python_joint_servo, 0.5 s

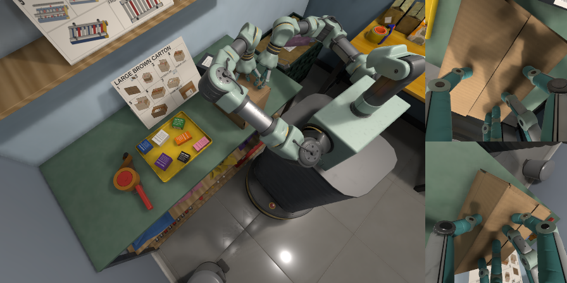R joints 88 20 -69 107 -112 99 140, 426 52 1015, -6 46 -89, -11 88 46, 60, tips 0 -37 146, 34 20 147, -33 20 147. L joints 123 26 -112 102 -91 94 17, 466 106 1025, 0 1 -100, 92 -39 0, 101, tips 0 61 147, 47 -28 148, -52 -30 146. Torso joints 306. Base. Camera 10 579 1782, 35 -21 -91, -60 -80 -5
right.servo_j([1.536, 0.350, -1.205, 1.866, -1.954, 1.734, 2.442])
right.gripper.move(0.060)
right.move_thumb(0.000, -0.037, 0.146)
right.move_index(0.034, 0.020, 0.147)
right.move_middle(-0.033, 0.020, 0.147)
left.servo_j([2.145, 0.446, -1.963, 1.786, -1.585, 1.637, 0.296])
left.gripper.move(0.101)
left.move_thumb(0.000, 0.061, 0.147)
left.move_index(0.047, -0.028, 0.148)
left.move_middle(-0.052, -0.030, 0.146)
torso.move(0.306)
base.move(0.000, 0.000, 0.000)

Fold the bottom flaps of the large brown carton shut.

right.servo_j([1.545, 0.360, -1.207, 1.863, -1.944, 1.747, 2.428])
right.gripper.move(0.063)
right.move_thumb(0.000, -0.037, 0.147)
right.move_index(0.036, 0.016, 0.147)
right.move_middle(-0.037, 0.017, 0.147)
left.servo_j([2.136, 0.455, -1.960, 1.791, -1.586, 1.624, 0.300])
left.gripper.move(0.103)
left.move_index(0.052, -0.029, 0.147)
